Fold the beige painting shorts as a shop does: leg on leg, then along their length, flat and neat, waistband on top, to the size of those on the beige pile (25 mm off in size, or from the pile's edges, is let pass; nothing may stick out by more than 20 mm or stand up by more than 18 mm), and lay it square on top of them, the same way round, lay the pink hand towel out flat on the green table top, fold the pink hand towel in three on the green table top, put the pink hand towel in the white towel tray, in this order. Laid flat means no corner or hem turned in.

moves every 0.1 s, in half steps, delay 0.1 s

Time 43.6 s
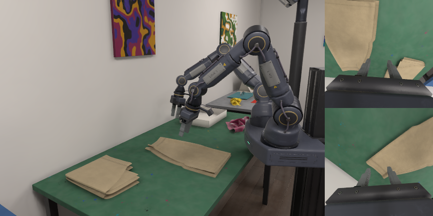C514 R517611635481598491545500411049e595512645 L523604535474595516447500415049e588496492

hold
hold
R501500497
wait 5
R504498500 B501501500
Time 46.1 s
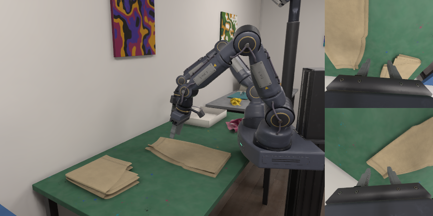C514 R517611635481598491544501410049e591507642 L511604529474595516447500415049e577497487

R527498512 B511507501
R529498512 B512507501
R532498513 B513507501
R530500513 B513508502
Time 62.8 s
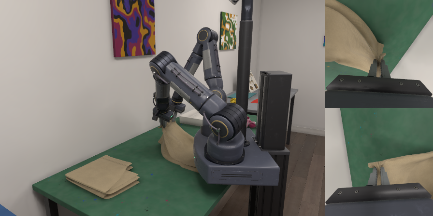C514 R512614628479595524583530453009e561491603 L499615603501585553417471548010e500519508

hold
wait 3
R501502502 L501502502
R499508507499500498500 L499508507499500498500
R497516514498502496500 L495516513498500496500
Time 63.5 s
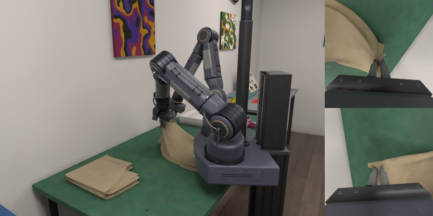C514 R512615628479595524583530453009e561490603 L499615603501584553417470548010e501519508

R494524518498500494500 L493522518498500494500
R493528518497500493500 L493528518498500494500
R493532518497500493500 L492532521497500493500
R492534517497500493500 L491532519497500493500
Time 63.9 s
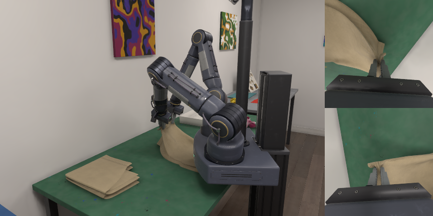C514 R511620632483596522584526452009e553493606 L497620607504585552416474548010e497526511

R491534515497500493500 L489534515495500493500
R490534513497500493500 L489534511495498493500
R489536509495500493500 L489536509497498493500
R487538506494500492500 L487538506496500491500
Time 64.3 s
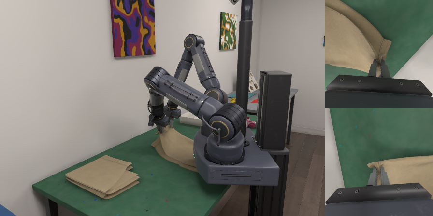C514 R508628635489598519585519451009e543499612 L494628611509587549415481549010e494536515

R486538504496500491500 L488540503496500491500
R488538503496500491500 L488538503494500492500
R489538500494500492500 L489538500494500492500
R490538498494500492500 L490538498496500491500
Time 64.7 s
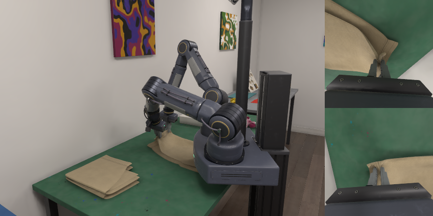C514 R505637637496599515586511450009e535506617 L491636612515588546414489549010e491547517

R491538495496500491500 L491538493496500491500
R492532491497500493500 L489532489495500493500
R490526487496500495500 L490528487495500493500
R493518488498500494500 L494520487
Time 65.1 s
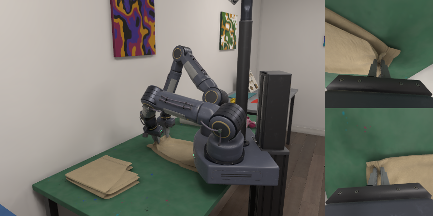C514 R503645636502599511587503450009e528513621 L489645612521588542413497549010e489556518

R495512489498500496500 L495512489498500496500
R499506492 L499506492
hold
hold
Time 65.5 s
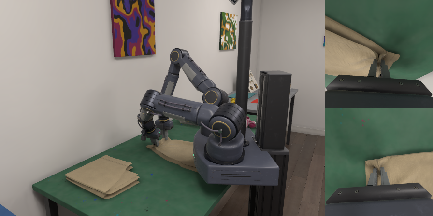C514 R501649634505599509587500450009e525516622 L487648610523588541413500549010e488560518

R501498497
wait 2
L498498501500500500510
L496498502499500498511
L494498502
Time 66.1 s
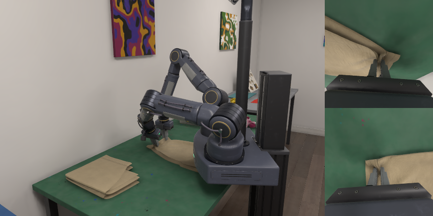C514 R501649634505599509587500450009e525516622 L487648610523588541413500549010e489560518

L494498502499500498522
L496498502
L494498502499500498510
L496498502
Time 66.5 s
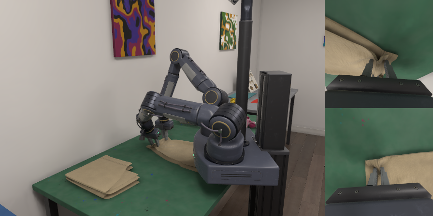C514 R501649634505599509587500450009e525516622 L486648611525588540413502549032e489562519

L494498502499500498511
L494498502
L496500502499500498500
hold
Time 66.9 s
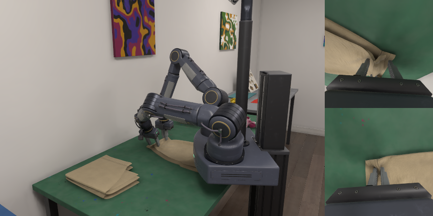C514 R501649634505599509587500450009e525516622 L484648612526588539413504550053e490564520

L499502498
L499504498
L501504497
hold
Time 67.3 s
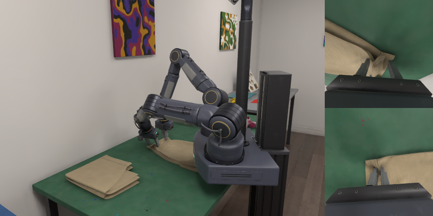C514 R501649634505599509587500450009e525516622 L484649612527588539413504550053e490565521

hold
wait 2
L502500499
L502504499
L504506500
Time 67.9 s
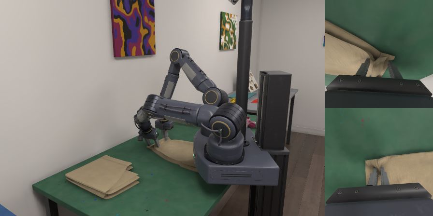C514 R501649634505599509587500450009e525516622 L484650612527588539413504549053e490565521

L504506500
L504504500
L504504500
L505504502
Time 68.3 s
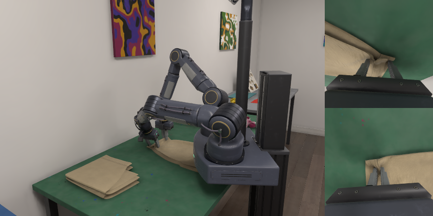C514 R501649634505599509587500450009e525516622 L484651612526588539413504549053e490566521

L504504500
hold
hold
L504506498
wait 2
L506504498500500500493
L507504497
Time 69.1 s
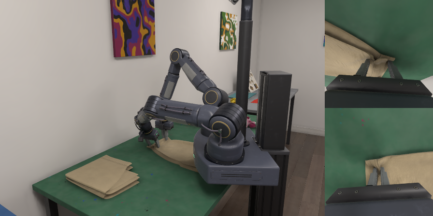C514 R501649634505599509587500450009e525517622 L484651613526588539413504549053e491567522

L508504494497502499490
L508506494497502497500
L511506495
L510506493499500498493
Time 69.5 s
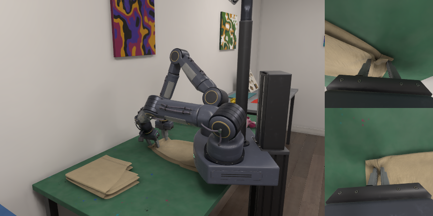C514 R501649634505599509587500450009e525517622 L485651613527588539413504550043e491566522

L510506493499500498490
hold
L508506494497500497493
L510506493
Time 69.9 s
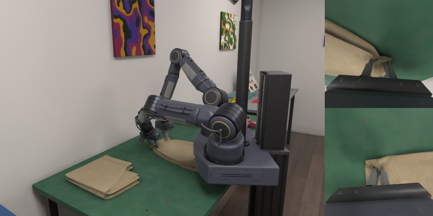C514 R501649634505599509587500450009e525516622 L486651612527588539413505550034e490566521

L508506494499500498495
L508506492
L508506492497502499494
L510506493
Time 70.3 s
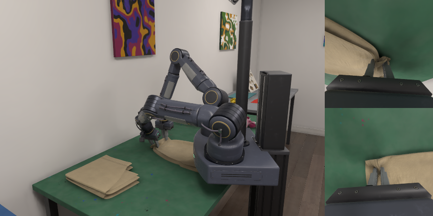C514 R501649634505599509587500450009e525516622 L487651612528588539413506549023e490566521

L508506494497500499495
L510506493
L508508494499500498495
L508506492
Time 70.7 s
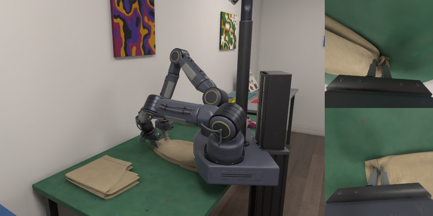C514 R501649634505599509587500450009e525516622 L488651611529588538413507549014e490565521

L508506492497502499496
hold
L505508496
L505508496500500500500
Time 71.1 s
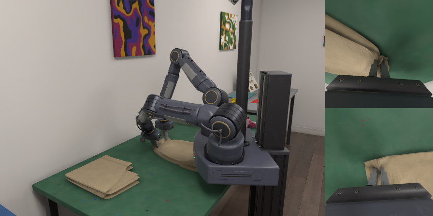C514 R501649634505599509587500450009e525517622 L488651611530588537413508549008e490565521

hold
hold
L505506496
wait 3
L505508496
hold
hold
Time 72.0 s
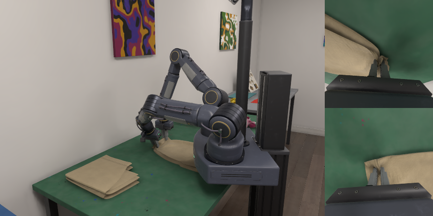C514 R501649634505599509587500450009e525516622 L488651611530588538413508549008e490565521

R502492499501500502500 L505500496500502504500
R502484499502500504500 L507490495503502507500
R503476497503498507500 L507476495506500513500
R504468494506498508500 L506462493509500516500
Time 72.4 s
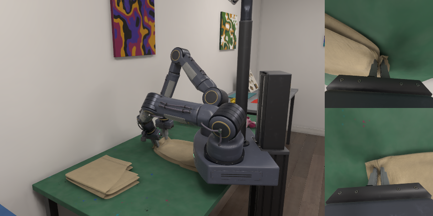C514 R501647634503599510587502450009e526515621 L489650611526588539413504550008e490563520

R507458495507500510500 L507450495510502518500
R508454494507500510500 L507444495509500516500
R510450493507500510500 L508442494508500514500
R511448491506500508500 L511442491507500512500
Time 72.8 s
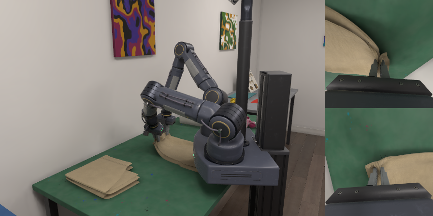C514 R503638633496599514587511451009e531508617 L490639610516588545414490549007e490550517

R511446491504500509500 L512442488505500511500
R513446490504500509500 L513442490504500509500
R514444487507500510500 L513442490507502510500
R516442487507500510500 L514444487507500510500
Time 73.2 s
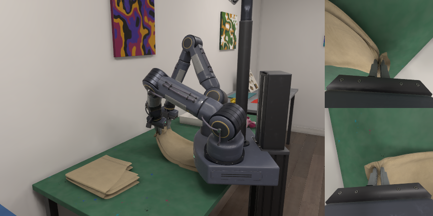C514 R505626632489598518585519452009e542499611 L493627608509587548415482549007e493536513

R514446487506500508500 L513448486506500508500
R514452487505500507500 L515454489505500507500
R511464491504500505500 L511466491502500506500
R508474492502500504500 L508476492502500506500
